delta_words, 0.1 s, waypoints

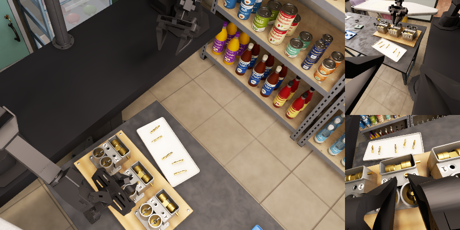R -43 1006 342, 52 69 50, 69 1 -73, 20. L 60 864 764, -28 58 -76, -82 26 50, 66. Camera 1914, 7 86 51, 100 -8 0

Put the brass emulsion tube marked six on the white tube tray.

R right 11 down 9 away 4 tipright 1 L right 0 tipaway 0
